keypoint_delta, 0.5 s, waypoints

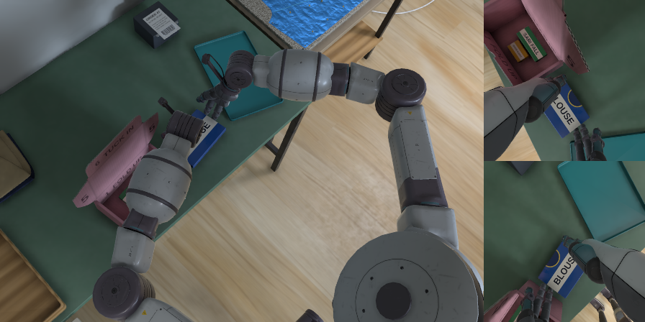R 21 1390 720, -55 55 -63, 23 83 52, 37, tips 72 128 92, 37 178 120, 6 193 122. L 12 1390 716, 42 55 72, 42 -82 39, 37, tips 72 -128 92, 37 -178 119, 6 -192 122. Base. Camera 1509, 11 91 39, 99 -11 0

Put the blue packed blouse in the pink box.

R492424474506534517512518521t500500500i500500500m500495505 L521424515485533489483517483t500500500m501505506
